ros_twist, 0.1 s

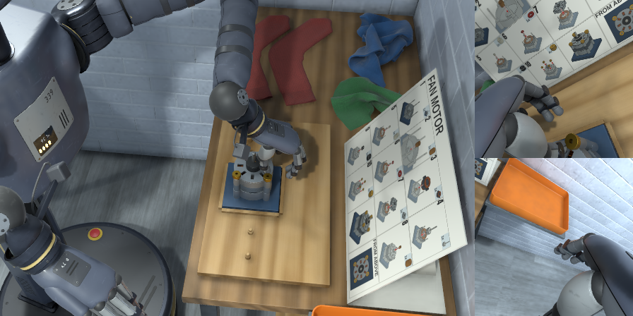R 404 -271 277, 0 0 -100, 100 0 0, 96, tips 15 -12 123, 21 106 124, 4 106 125, -13 107 122, -28 104 102. L 526 181 115, 0 0 -100, -91 -42 0, 31, tips 10 -22 125, 24 -67 125, 6 -67 125, -10 -41 66, -21 -39 59. Camera 721 -523 1049, -24 58 -78, 92 38 0

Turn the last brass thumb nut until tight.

right_twist: {linear: {x: -0.001, y: -0.001, z: 0.000}, angular: {x: 0.00, y: 0.00, z: 0.00}}
right_gripper: {position: 0.096}
right_thumb: {thumb_x: 0.000, thumb_y: 0.000, thumb_z: 0.000}
right_index: {index_x: 0.000, index_y: 0.000, index_z: 0.000}
right_middle: {middle_x: 0.000, middle_y: 0.000, middle_z: 0.000}
right_ring: {ring_x: 0.000, ring_y: 0.000, ring_z: 0.000}
right_little: {little_x: 0.000, little_y: 0.000, little_z: 0.000}
left_twist: {linear: {x: 0.024, y: -0.022, z: -0.006}, angular: {x: 0.00, y: 0.00, z: 0.00}}
left_gripper: {position: 0.027}
left_thumb: {thumb_x: 0.032, thumb_y: -0.004, thumb_z: 0.008}
left_index: {index_x: 0.000, index_y: 0.000, index_z: 0.000}
left_middle: {middle_x: 0.000, middle_y: 0.000, middle_z: 0.000}
left_ring: {ring_x: 0.000, ring_y: 0.000, ring_z: 0.000}
left_little: {little_x: 0.000, little_y: 0.000, little_z: 0.000}
